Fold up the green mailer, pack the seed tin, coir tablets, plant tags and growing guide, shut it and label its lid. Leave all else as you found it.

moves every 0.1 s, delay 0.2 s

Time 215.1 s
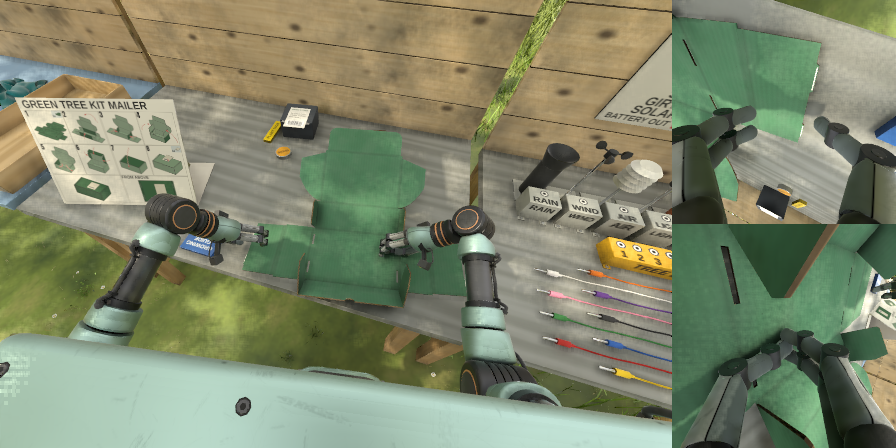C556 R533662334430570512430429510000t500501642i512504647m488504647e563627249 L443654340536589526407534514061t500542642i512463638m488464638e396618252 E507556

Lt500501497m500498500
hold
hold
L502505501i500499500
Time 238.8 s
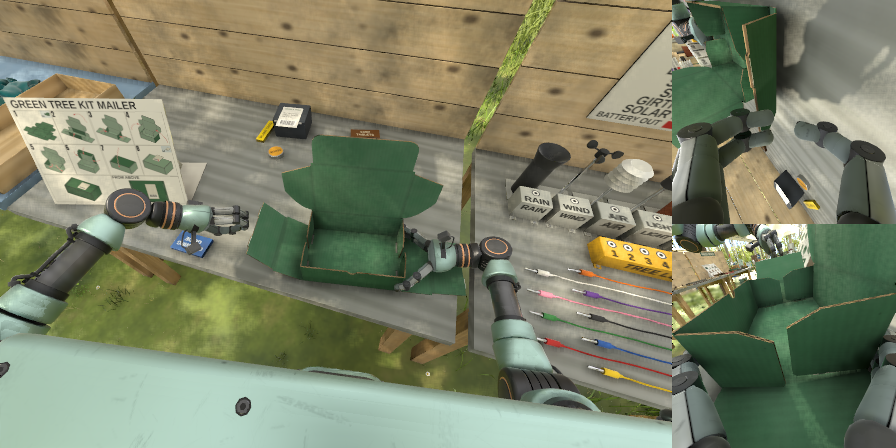C556 R537656327403519512514514598126t500407633i512597633m488597633e577625245 L442640342574563523434574509020t500519630i512482631m488482631e375598252 E507556

hold
hold
Rt500503502
hold
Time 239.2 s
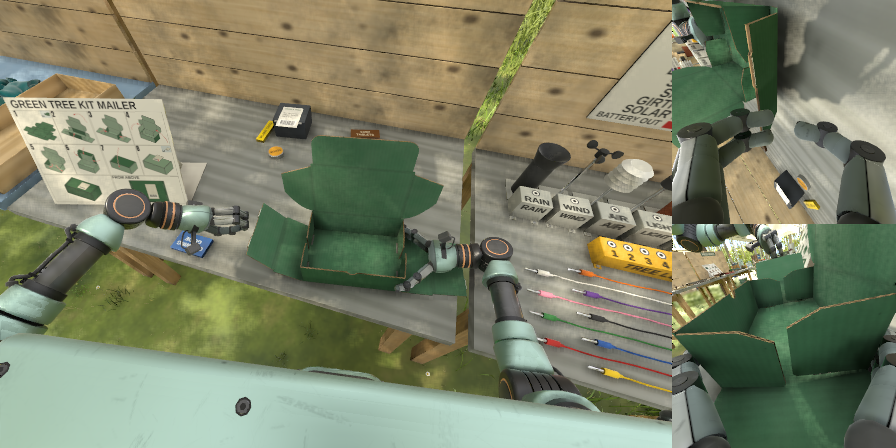C556 R538656326403519512514514598126t500407633i512597633m488597632e577625244 L442639341574563523434574509020t500519630i512482631m488482631e375598252 E507556

L502512498500500499500
L504535497500499498500
L511546495500499497500
L521538495
L528517495t500509500i500491500m500491500
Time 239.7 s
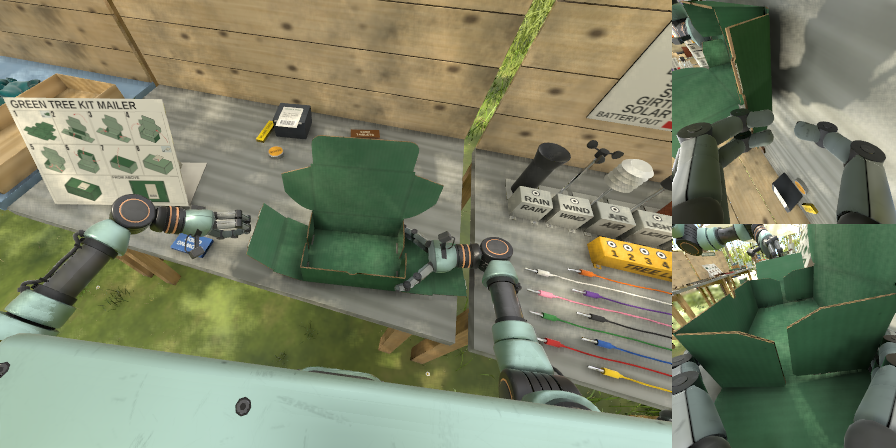C556 R538656326403519511514514598126t500408634i512597633m488597632e577625244 L442646341575562524435575509020t500519630i512482631m488482631e379603250 E507556

L530496496500500500500t500510500i500490500m500490500
L530483496501501500500
Rm500499500 L531478497501502500500i500495499
Ri500498502 L530480499504506500500t500503500i500495500m500496500
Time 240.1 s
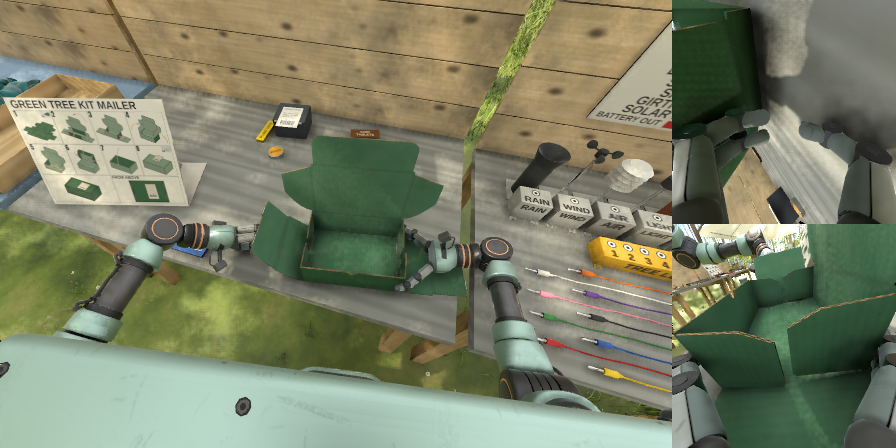C556 R538656326403519511514514598126t500408634i512597633m488597632e577625244 L452655339576560524436577509032t500526630i512476631m488476631e391614247 E507556

Rm500500501 L529484502508512499500i500495500
L530487505510516499500t500503500i500495500m500497500
Rm500500501 L529490505510517499500i500496500
Rm500499500 L529492503508514499500
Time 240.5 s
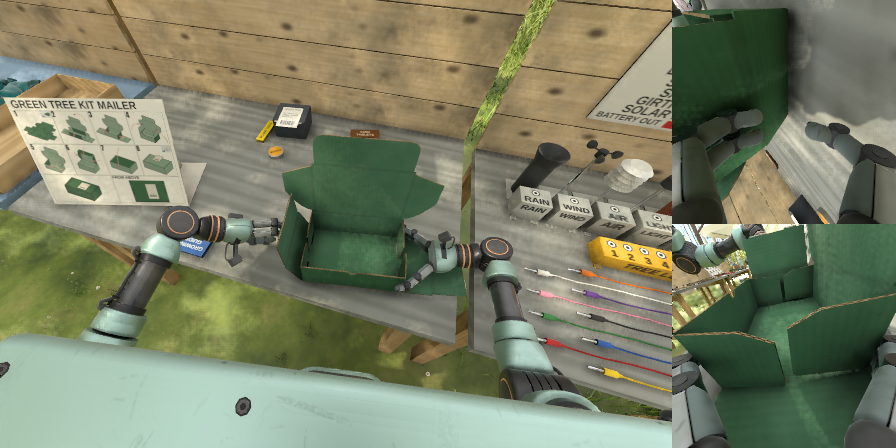C556 R538656326403519511514514598126t500408634i512598632m488597632e577625245 L465647339578559521438576519042t500530629i512471630m488471631e399619250 E507556

Ri500497503 L530494499
L525496497501503500500
Ri500496503
L504499499i500497502
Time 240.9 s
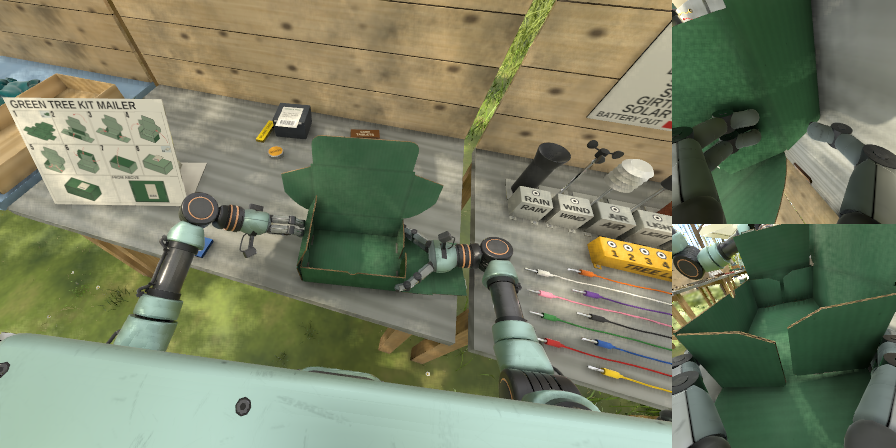C556 R538656326403519511514514598126t500408634i512598632m488597632e577625244 L477644340582555512445574538046t500532629i512468630m488469631e413625256 E507556

Rt500502501i500494504 Li500496503
hold
Ri500494504 Lt500501500i500494504m500499500
Rm500499501 L506502498499497506500t500501501i500493505
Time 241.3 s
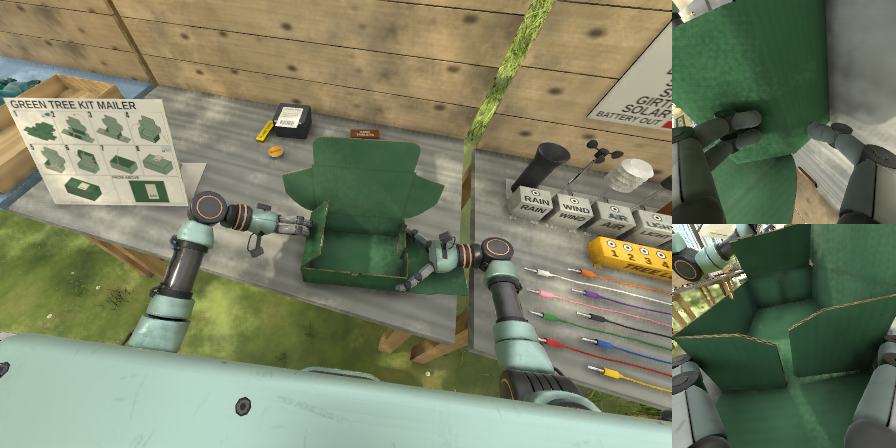C556 R538656326403519512515514598126t500408634i512599632m488598632e577625244 L480644339582556510445574539045t500532629i512471628m488469631e417626256 E507556

L512505496498494514500t500502501i500491506m500498501
Ri500494504 L516509494497492519500t500502502i500491507m500498502
Rm500498502 L514513494497491520500t500499500i500497503m500501499
Ri500494504 L509516496497492520500t500497499i500505499m500502499
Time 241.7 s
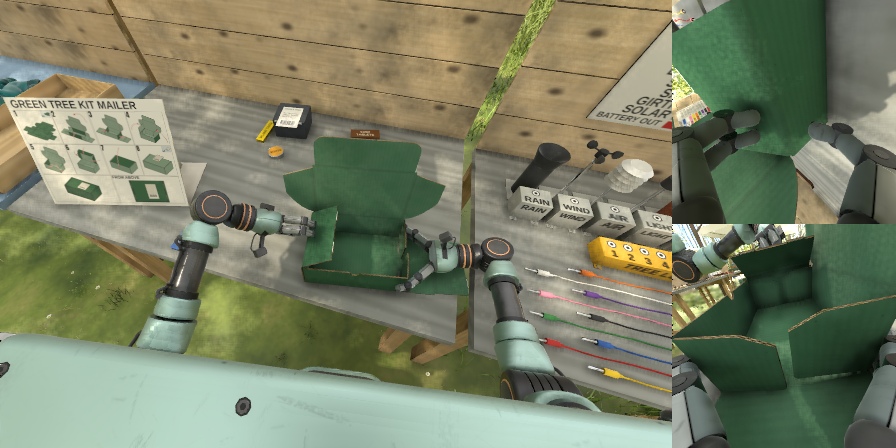C556 R538656326403519512515514598126t500408633i512598632m488598631e577625244 L482644339577562512438570536048t500533630i512468630m488468631e422627256 E507556

Rm500498502 L503518497497494518500t500496499i500509497m500503499
L499517497497496515500t500497499
L498518498498497511500
Rm500498501 L497516499498498508500i500504499
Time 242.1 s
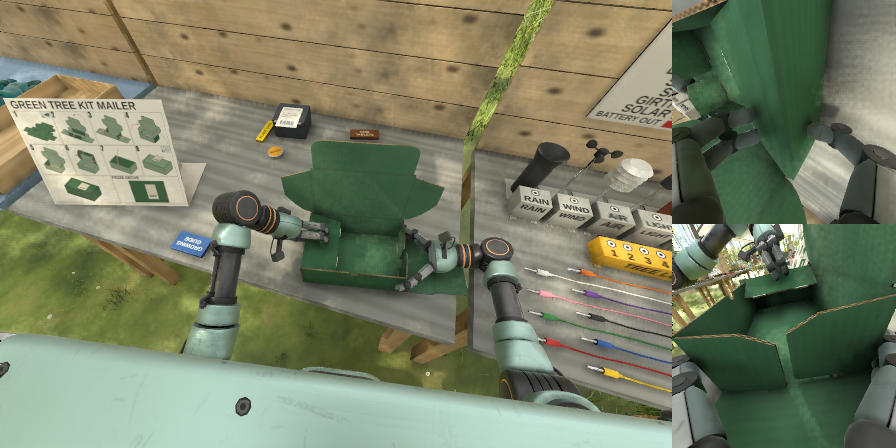C556 R537656327403519512515514598126t500408633i512596633m488598632e576625244 L485650337557580517419552527047t500531630i512465632m488469631e441629253 E507556

L496514499499498506500t500495499i500508498m500505499
Ri500497503m500498501 L496510499i500508498m500506499
Rt500499500i500499501m500499500 L496509498t500495499i500507499m500505499
Rt500506504i500494503m500495503 L496506499500500501500t500497499i500506499m500504499
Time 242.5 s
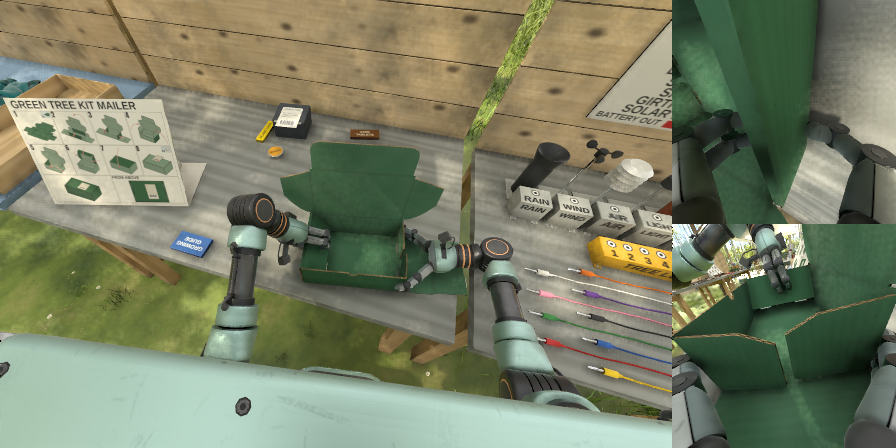C556 R537656326403519512515514598126t500408633i512596633m488597632e576625244 L484657337546587516412542522042t500529629i512469631m488471631e449629252 E507556

Rt500516508i500488506m500489507 L497504500t500497499i500505499m500503499
R500500500t500522510i500485508m500486509 L498502500t500497499i500505499m500503499
R500501500t500517508i500489506 L498501499t500496499i500505499m500504499
R500501499500499500500t500516508i500488506 L498499499t500496499i500506499m500504499
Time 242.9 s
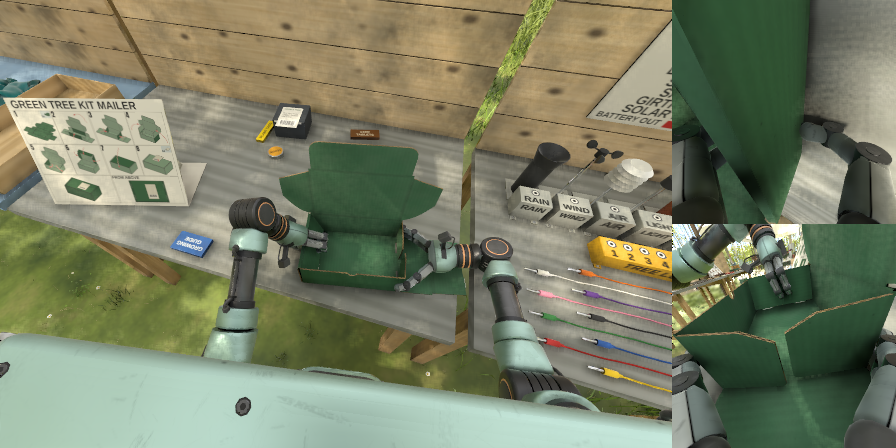C556 R537656326403519511514514598126t500410635i512593635m488595634e576625244 L483660337544588516411541522031t500524628i512475630m488476630e448629251 E507556

R500502499t500515508i500489506 L498499499t500495499i500506499m500505499
Rm500487507 L498498499500500499500t500494499i500506499m500505499
R500503499t500514507i500490506m500488507 Lt500494498i500506498m500505499
Rt500513507i500491505m500489506 L499497499500501497500t500493498i500506499m500505499
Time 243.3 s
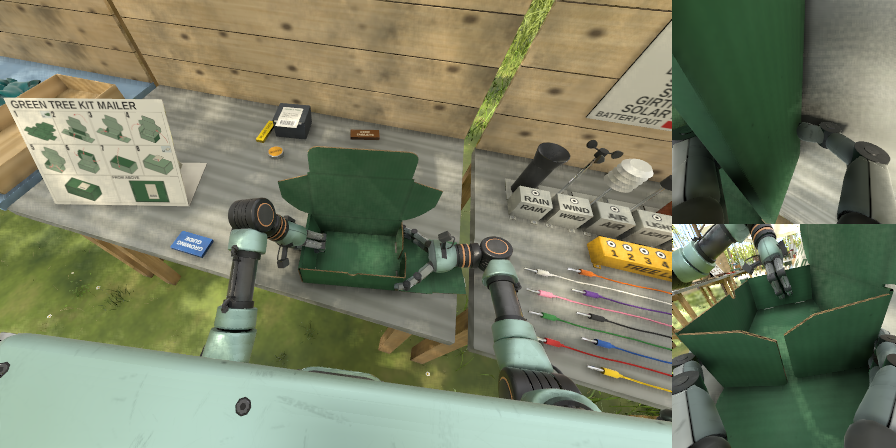C556 R538656327402519511514514598126t500411635i512592635m488595634e577625245 L483660337544588516411541522025t500521628i512478629m488480629e448629251 E507556

Rt500511506i500492504m500490505 L499497499500502495500t500493497i500506498m500505498
Ri500493504m500491505 L499497499499502492500t500492497i500506499m500505499
Rt500510506i500494504m500492505 L499497499499502489500t500492496i500506498m500506498
Rt500508505i500496503m500494504 L499496499499503487500t500491496i500507498m500506498
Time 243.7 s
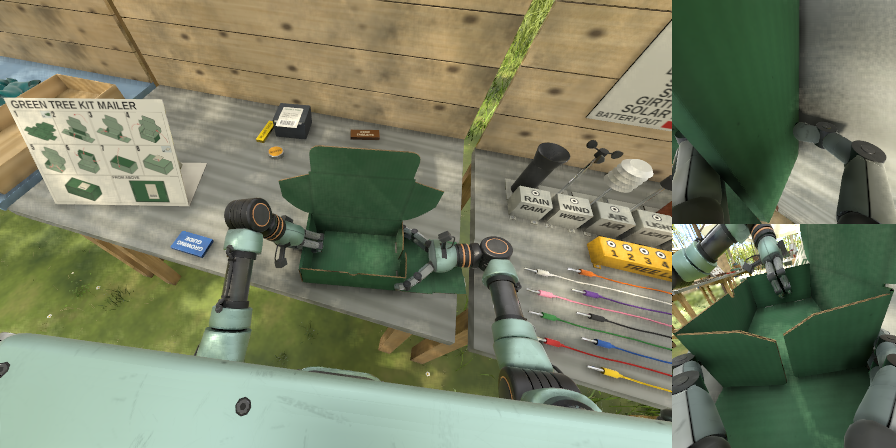C556 R538656327402519511513514598126t500410635i512592635m488594634e577625246 L482660337548587515413544523017t500517627i512483629m488484629e444630252 E507556

Rt500507504i500497502m500495503 L499496499499504485500t500489495i500508497m500507497
Rt500507504 L499496499499505484500t500488494i500508497m500507497
R499502499 L498496499499504484500
Lt500486493i500509496m500508496
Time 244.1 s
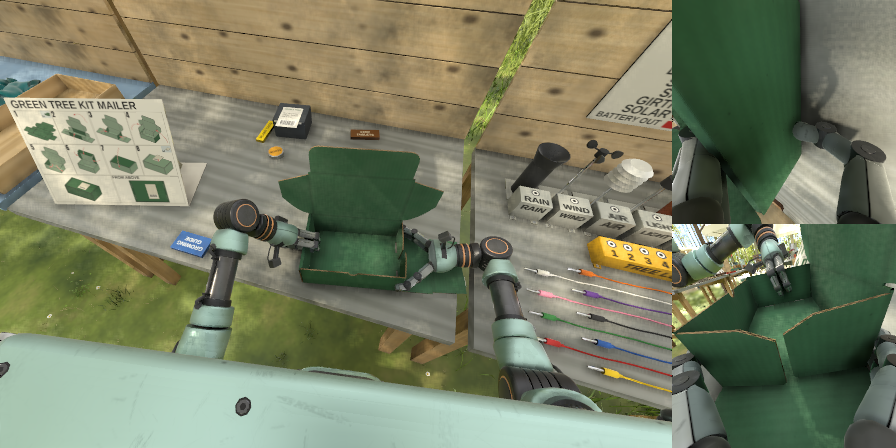C556 R538656327402519511513514598126t500410635i512593635m488594634e577625246 L482659337561578511422557524015t500517628i512485629m488486630e434629253 E507556

Rt500506504 L500497499501501498500
L502498499502500506500i500511494m500510493
L503499499502498510500
L503500499502497513500
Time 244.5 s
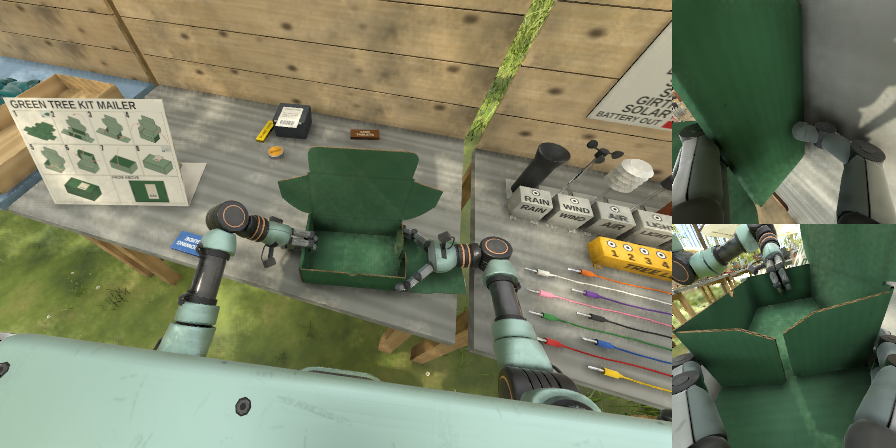C556 R538656326402519511513514598126t500409635i512593635m488594633e577625245 L482658336569572508429566525015t500517628i512484630m488486631e428629254 E507556

L503501499502497514500
Rt500506504 L503501500502497515500
Ri500497502m500495503 L503501500502496515500
Rt500505503m500496503 L503502499502497512500
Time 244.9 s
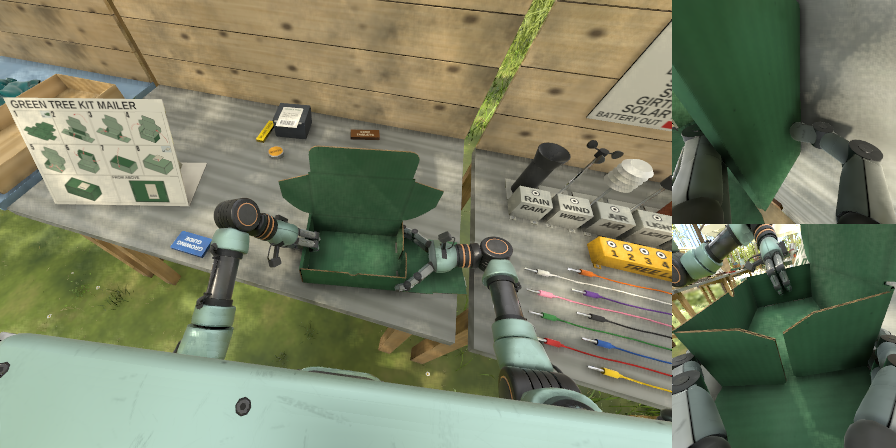C556 R538656327402519511513514598126t500409635i512593635m488594633e577625245 L482659337555582513418551524011t500515627i512486629m488487630e438630253 E507556

Rt500504503i500498502 L502505499501498508500
Rt500504502i500498501 L501508499500500504500t500488493i500507498m500507497
Rt500504503i500497502 L501511499500500502500
Rt500505503m500494504 L501511498
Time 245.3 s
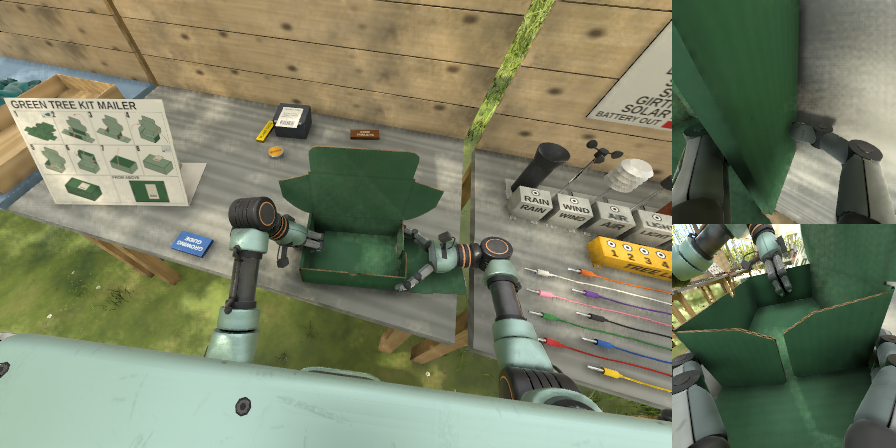C556 R538656327402519511514514598126t500409635i512593634m488595633e577625246 L482659337540590518409536521008t500514627i512488628m488488628e450629251 E507556

Ri500495503 Lt500491498m500508496
Ri500496503
Lt500493500i500508496
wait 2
Rt500506503i500494503m500493504 L502505497498501499500t500495500i500506497m500506497
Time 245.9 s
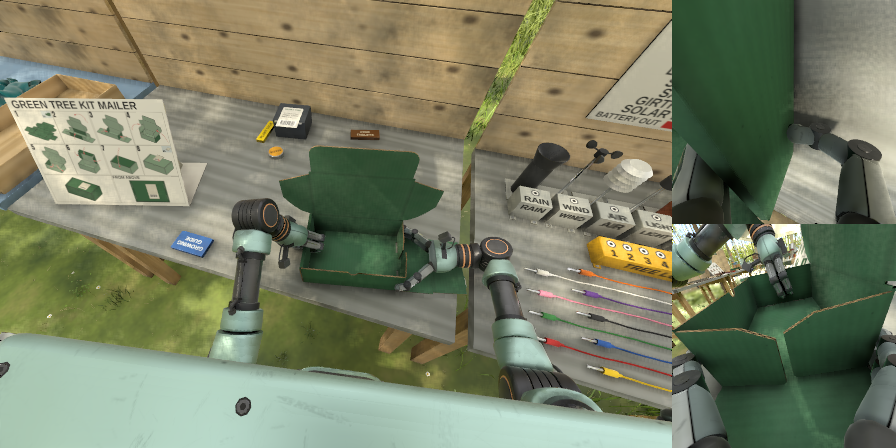C556 R538656327402519511514513598126t500409635i512594634m488595633e577625246 L482661338538590519408534521007t500511624i512487629m488487629e451629251 E507556

Rt500504503i500496503m500494504 L502502497498501497500t500499500i500502499m500502499
Rt500501501i500499501m500498501 L501500497498501497500t500501500i500499500m500499500
R497501499t500499499i500502499m500502499 L501498497499501497500t500502500i500497500m500498500
Ri500502499 L500495497499500497500m500498500
R497499499500499500500m500502499 L499494498500500497500
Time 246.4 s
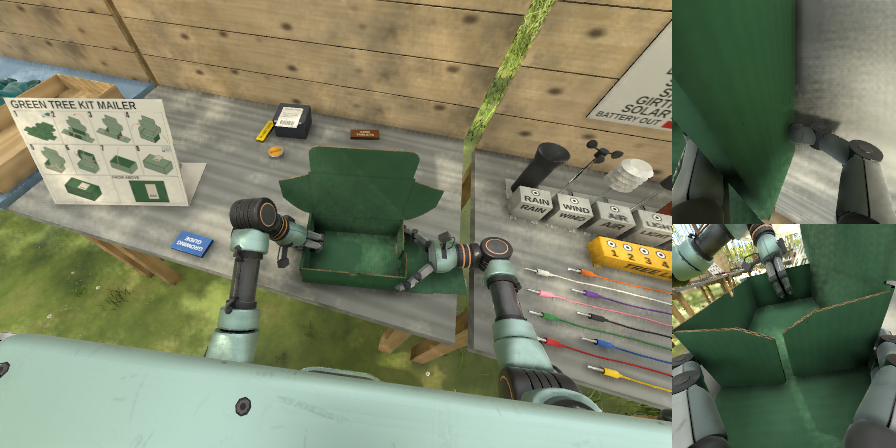C556 R538656327402519511514514598126t500408634i512593635m488594633e577625245 L482660337541590517410537521009t500513624i512487629m488487629e449629251 E507556

R498499499 L498495499500500498500
Lm500500499
Li500501499
Ri500497502
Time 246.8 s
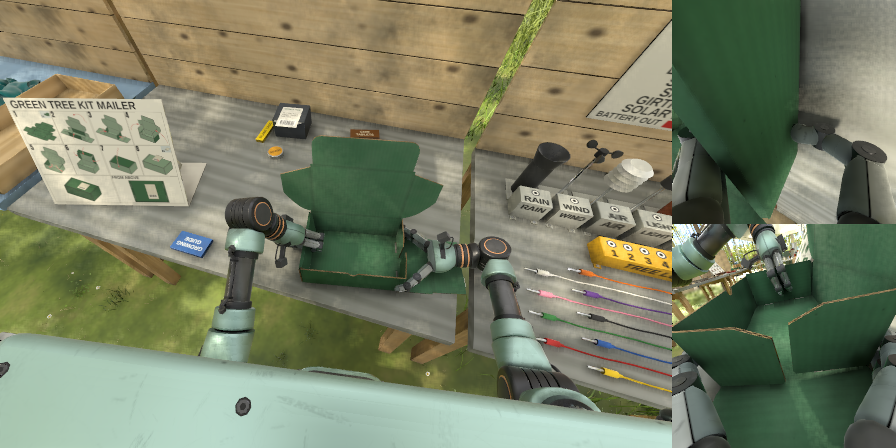C556 R537657327402519510513514598126t500407633i512597632m488597632e576625246 L482659337544588517411540521014t500515624i512483630m488484630e447629251 E507556

Lt500499504i500502500m500502500
Rt500502502 Lt500495502i500505498m500505499
Ri500497502 Lt500492498i500508496m500508497
Ri500496503 Lt500492496i500507497
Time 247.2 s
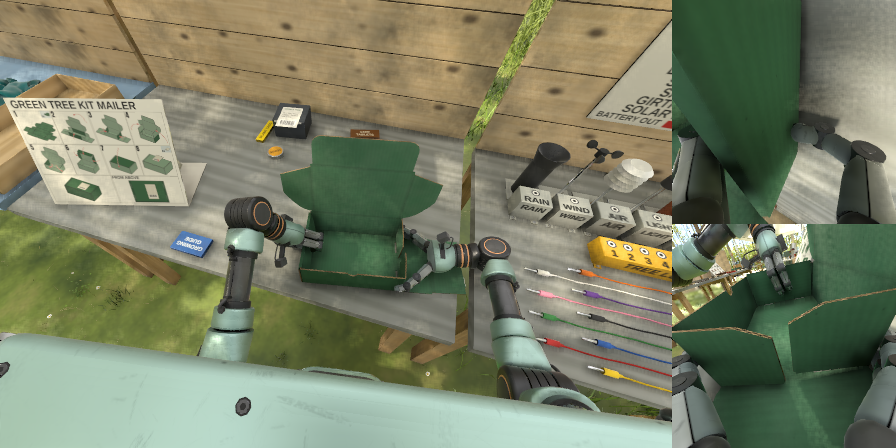C556 R537657327402519510513514598126t500407633i512597632m488597632e576625246 L482659337544588516411541521014t500515627i512484630m488484630e447629251 E507556

Rt500503502 L500500499t500492495
L500501499t500490494i500506497m500506497
Rt500504502i500496503 L500501499500501499500t500489493i500507496m500507496
Ri500495503 L501501499i500507497
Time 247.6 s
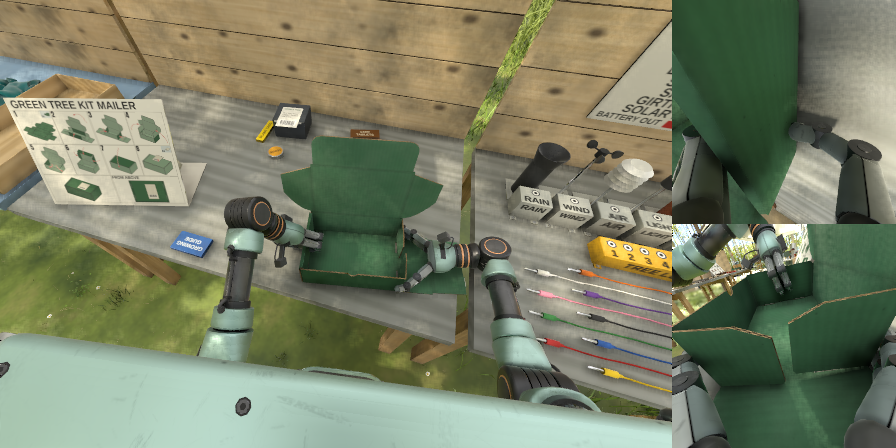C556 R537657326402519510513514598126t500406633i512597632m488597632e576625246 L481659337544588516411540521009t500513627i512487629m488487629e446629251 E507556

Ri500495504 L500500499500501497500t500487492i500510496m500510496
L500500499500501495500
Rt500503503i500494504m500499501 L499499499499502492500i500510496
L499498498499502490500t500487492
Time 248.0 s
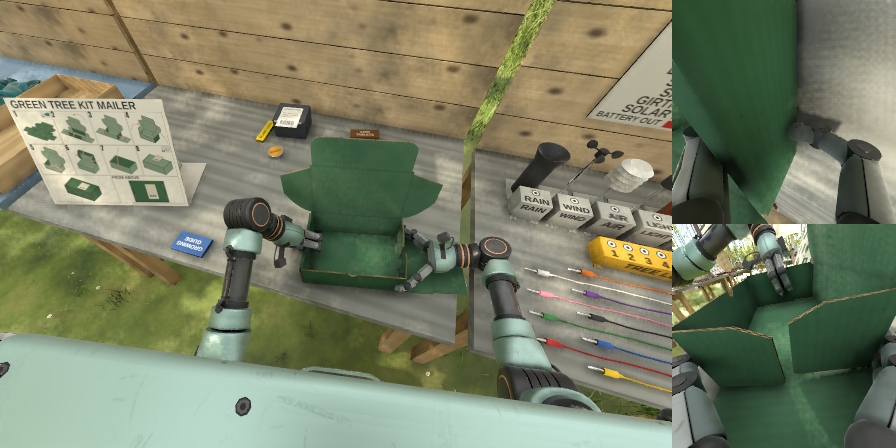C556 R537657326402519510513514598126t500407633i512597632m488597632e576625246 L481659337546587516412543522009t500513627i512487629m488487629e445629251 E507556

L499498499499503488500
Ri500494504 L499498498499504485500
Rt500505503 L499497499499505484500
L499497499499505483500
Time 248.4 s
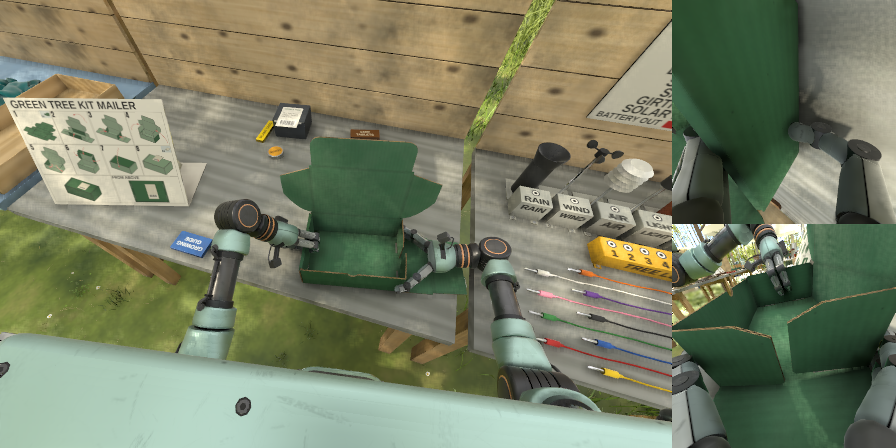C556 R537657326402519510513514598126t500406633i512596633m488597632e576625246 L481659336558581513419554523010t500513627i512486631m488486631e437630252 E507556

Rt500505503i500495504 L499497499
Rt500505503 L500498499501501496500
Rt500505503 L501498499502500503500t500485490i500514493m500512491
Rt500505503 L502499499502499508500
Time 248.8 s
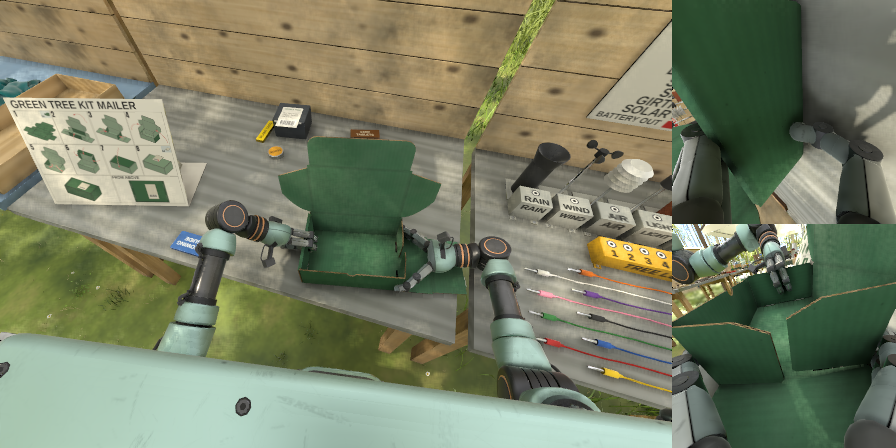C556 R537657327402519510513513598126t500407633i512596633m488597632e576625246 L481658336569572508429566525012t500514627i512484632m488486633e428629254 E507556

Rt500505503 L503500499503497512500
Rt500505503 L503500499503497514500
L502501499502497515500t500488494i500512494m500512492
Rm500499500 L502501499502496516500
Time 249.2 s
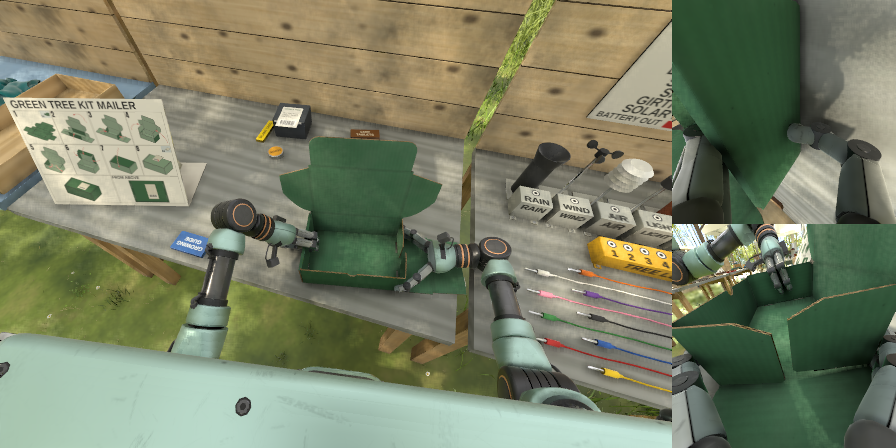C556 R537657326402519510513513598126t500408634i512596633m488597632e576625245 L481659336558580513419554523008t500512625i512486631m488487632e434629253 E507556

Ri500493505 L502502499502497514500
L502505499501498509500
L501509499500499505500
L501512499500499503500
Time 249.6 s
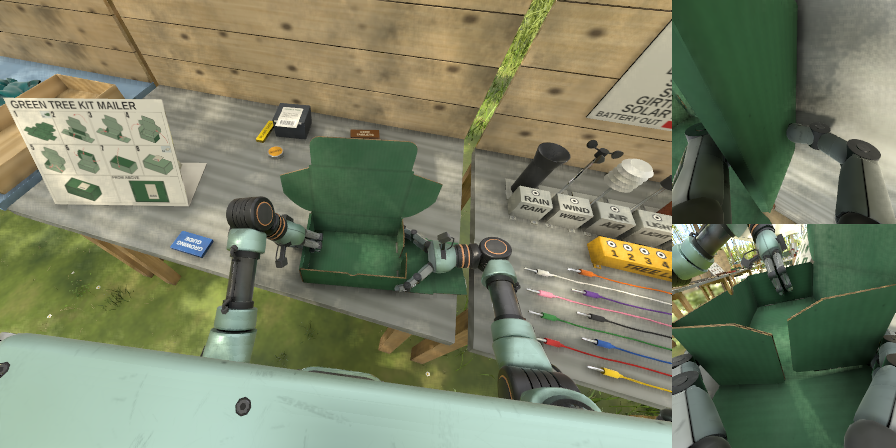C556 R538657327402519510513514598126t500408634i512596633m488596632e576625246 L481659337540590517409537521006t500511625i512487630m488488631e448629251 E507556

Ri500492505 L501513499
L501511498t500491499i500511494
Rm500501500
hold
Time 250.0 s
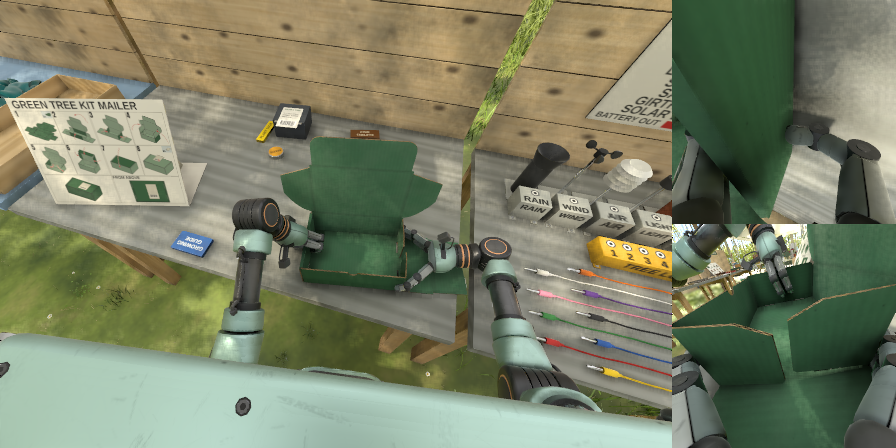C556 R538657327402519511513514598126t500408634i512596633m488596632e576625246 L481660338537591519408533520005t500509621i512487630m488487630e452629251 E507556

Rt500504503
Ri500492505
Rt500503502m500499500
Rt500500501i500499501m500501499 L501508498t500496500i500506497m500506497
Rt500504502i500497502m500498501 L501506497499501498500t500500499i500501500m500501500
R498499500500499500500t500509505i500494504m500495504 L501504497499501497500t500502500i500499500m500499500
R498498499 L501502497498501496500t500503501i500497500m500497500
Rt500507504 L500498497499501496500t500503502i500497500m500497500
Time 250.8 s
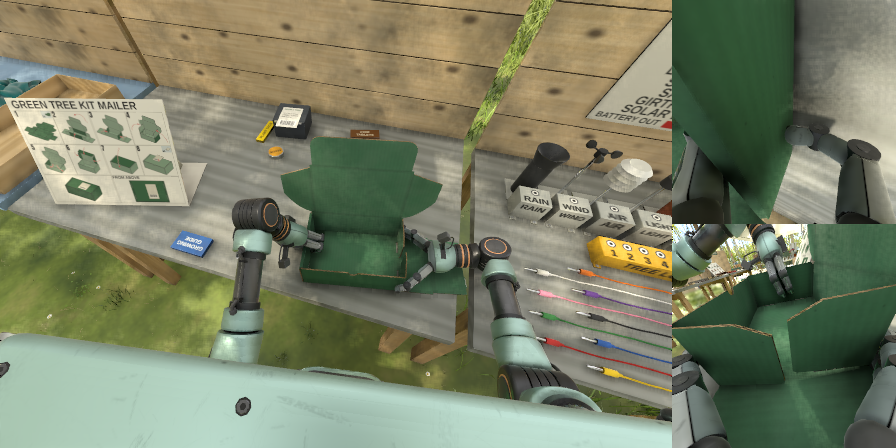C556 R538657327402519510513514598126t500407633i512597632m488598632e576625246 L481660338538591519408534521006t500510621i512487630m488487630e451629251 E507556

Rt500507505i500492505m500495504 L499496497499501496500t500502501
Rm500494504 L499495497500500497500i500499500m500499500
Rt500507504 Li500500499m500499499
Rt500507504i500495503m500495503 L500499499t500499500i500500499
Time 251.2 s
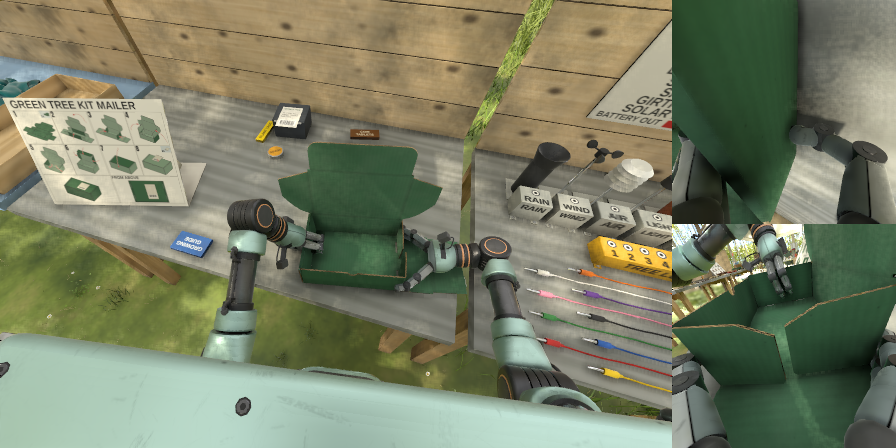C556 R537657326402519510512514598126t500410635i512595633m488597633e576625246 L482660336543589516411540521014t500514622i512483631m488483631e447629250 E507556

Rt500505503i500497502m500498501
Rt500503502i500498501m500499501 Lt500498500i500501499
hold
Rt500502501i500498501 Lm500501500
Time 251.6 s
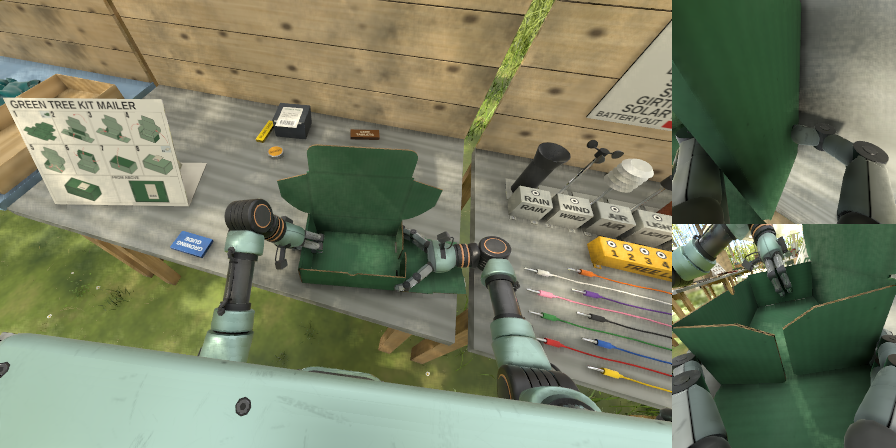C556 R537657326402519509512514598126t500409635i512594634m488597633e576625246 L482660336544588517411541521016t500515623i512482631m488482630e446629250 E507556

R498499500t500501501m500498501 Lt500498499i500502499
Lt500497499
Rt500502502
Rt500503502i500499501m500499500 Lt500497499m500501500
Rt500502501i500500501m500501499 Lt500497498i500503499
Lm500502500
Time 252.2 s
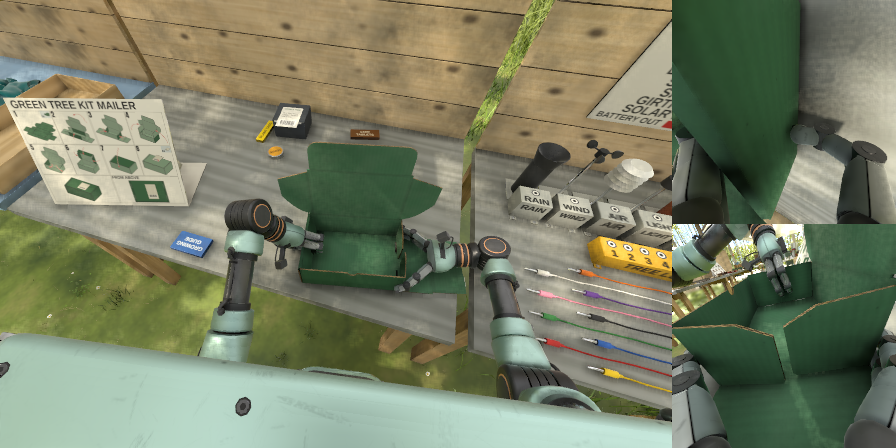C556 R537657326402519509512514598126t500407634i512594634m488596633e576625246 L482660336544588517411541521015t500515623i512482630m488482630e446629250 E507556

Ri500498501m500502499
Rt500503502i500495503m500501500 Lt500497498
Rt500506503i500493504m500497502 L500497499t500498499i500501499m500500499
Rt500508505i500493505m500495504 L500482499
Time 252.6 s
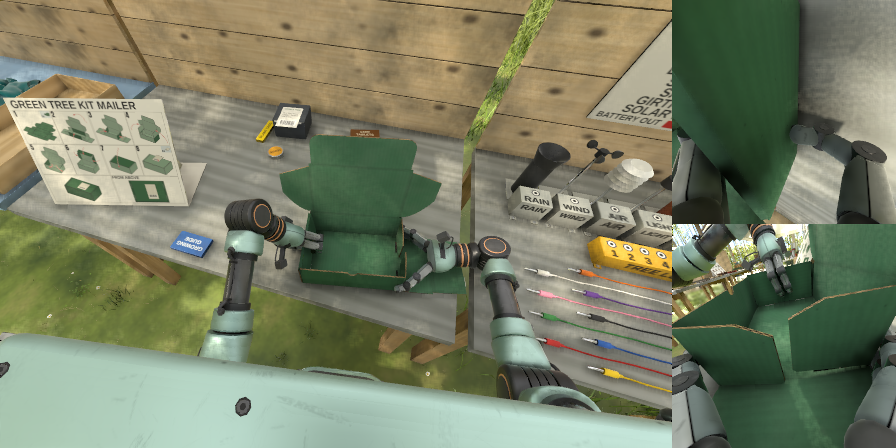C556 R537657326402519509512514598126t500407633i512597632m488597632e576625246 L482660336544588517411541521014t500514622i512483630m488483630e446629250 E507556

Rt500508505m500495503 L500464499i500500499m500499500
Rt500508505i500493504m500496503 L499453499500499500500t500499498m500499500
Ri500494504m500497502 L498455498498499500500
Rt500506504i500495503m500499501 L491477496492499502500
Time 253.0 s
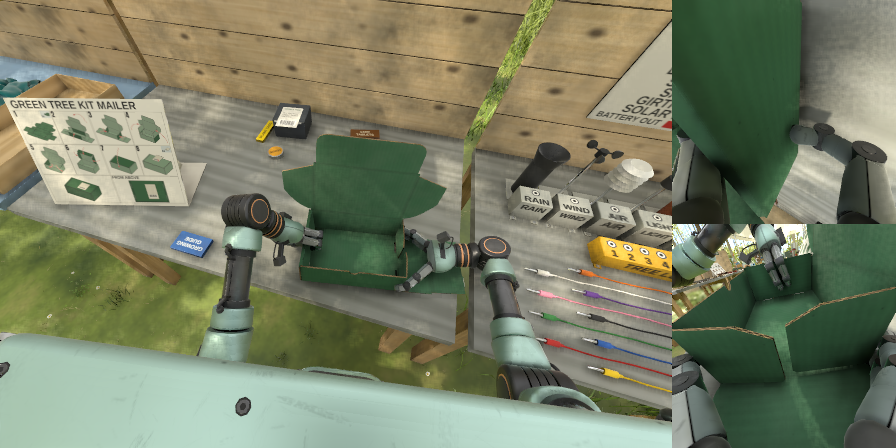C556 R537657326402519509512514598126t500409634i512595634m488595633e576625246 L481653336544588517411541521015t500514622i512483630m488483630e447629252 E507556

Rt500503502i500497502m500499500 L485500494487500503500t500499500
Rt500501501 L487513495489500504500t500501503i500498500m500499500
Rt500499500i500498501m500500499 L493514497495500503500t500503505i500498501
Rt500499500i500499501m500501500 L499513497t500504506
